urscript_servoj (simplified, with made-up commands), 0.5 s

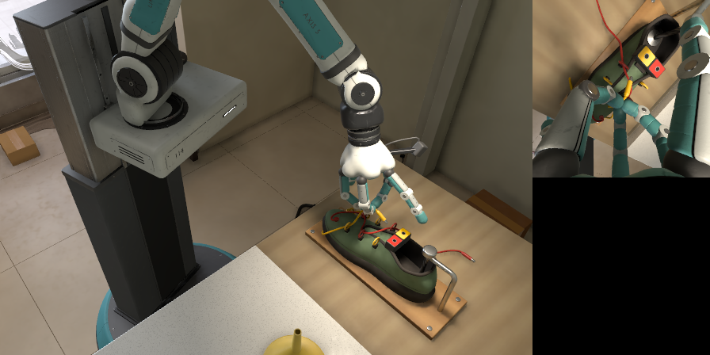R joints -12 17 121 -25 28 149, 568 60 138, 31 -14 -94, -44 -90 -2, 0, tips 0 -9 136, 101 -33 138, 5 5 137, -6 5 137, -107 -34 135. Torso joints 736. Base. Camera 730 -590 825, -39 61 -69, 84 54 0
servoj([-0.2144, 0.2908, 2.1175, -0.4414, 0.4856, 2.6080])
rq_move(255)
set_thumb([0.000, -0.009, 0.136])
set_index([0.101, -0.033, 0.138])
set_middle([0.005, 0.005, 0.137])
set_ring([-0.006, 0.005, 0.137])
set_little([-0.107, -0.034, 0.135])
set_torso([0.736])
set_base([0.000, 0.000, 0.0000])

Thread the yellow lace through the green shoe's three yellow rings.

servoj([-0.2647, 0.2571, 2.2090, -0.4143, 0.4110, 2.8479])
set_thumb([0.000, -0.003, 0.132])
set_middle([0.000, 0.001, 0.133])
set_ring([-0.001, 0.002, 0.133])
set_little([-0.107, -0.035, 0.134])
set_base([0.000, 0.000, -0.0001])
